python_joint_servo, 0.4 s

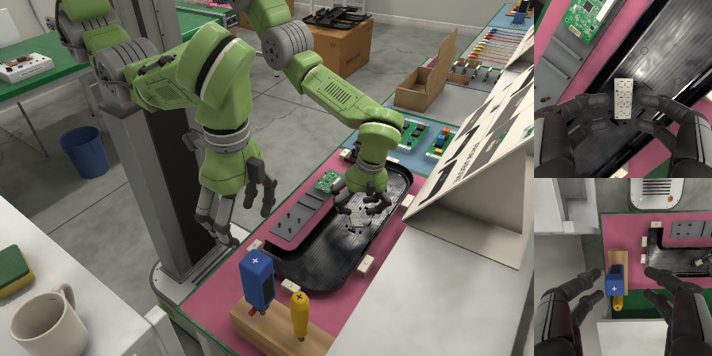R joints 12 -13 81 47 117 151 15, 497 -288 1058, 0 0 -100, -1 100 0, 60, tips 18 -38 147, 18 38 147, -18 38 147, -18 -38 147. L joints -16 30 9 41 146 106 21, 538 65 818, -13 4 -99, 78 62 -8, 34, tips 18 25 131, 18 -25 131, -18 -25 130, -18 25 131. Torso joints 828. Base. Camera 798 -567 1477, -50 58 -64, 79 61 -7
right.servo_j([0.214, -0.234, 1.412, 0.812, 2.047, 2.638, 0.254])
right.gripper.move(0.060)
right.move_thumb(0.018, -0.038, 0.147)
right.move_index(0.018, 0.038, 0.147)
right.move_middle(-0.018, 0.038, 0.147)
right.move_ring(-0.018, -0.038, 0.147)
left.servo_j([-0.283, 0.517, 0.155, 0.715, 2.553, 1.848, 0.367])
left.gripper.move(0.034)
left.move_thumb(0.018, 0.025, 0.131)
left.move_index(0.018, -0.025, 0.131)
left.move_middle(-0.018, -0.025, 0.130)
left.move_ring(-0.018, 0.025, 0.131)
torso.move(0.828)
base.move(0.000, 0.000, 0.000)

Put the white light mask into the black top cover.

left.servo_j([-0.284, 0.524, 0.147, 0.708, 2.560, 1.835, 0.375])
